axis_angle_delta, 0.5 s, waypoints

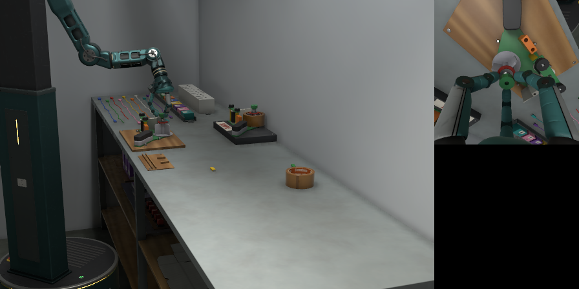R 263 -404 911, 0 1 -100, 48 88 1, 32, tips 0 -24 153, 21 12 153, -21 12 152. Base. Camera -2024 -1818 1526, 86 43 -27, 45 -89 0

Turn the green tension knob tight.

position: 0.0 0.0 0.0; rotation: -0.02 -0.02 1.00 24.5; gripper: 3.2; thumb: 0.0 0.1 0.1; index: 0.0 0.0 0.0; middle: -0.1 0.0 0.1
base: 0.0 0.0 0.0
